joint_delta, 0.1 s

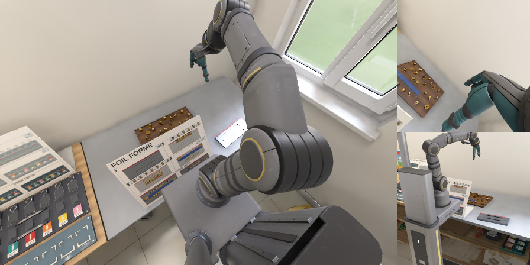R joints 0 -20 -27 104 8 61 -30, 377 -142 453, 0 0 -100, 100 0 0, 59, tips 13 -10 103, 13 87 105, 5 37 63. Torso joints 588. Base. Head -34 58. Camera -4 119 766, 44 -30 -84, -57 -82 0

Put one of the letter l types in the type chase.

R498507512539500452512485t500511501i500488501m500500499
